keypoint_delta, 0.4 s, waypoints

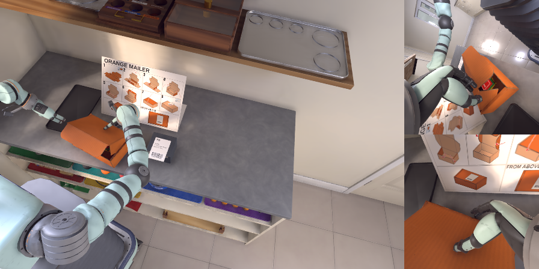R -340 1015 668, -78 60 -19, 35 67 66, 76, tips 13 -3 104, 18 85 106, 3 86 105. L -535 913 624, 13 95 30, -92 0 39, 18, tips 13 -24 104, 18 -54 105, 4 -55 105. Base. Camera 1967, 8 84 54, 100 -9 0

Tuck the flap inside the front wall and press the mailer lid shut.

R500501500502504503499497498t499501500i500501500m500500500 L577503440508500496497500494t500500500 B500500500
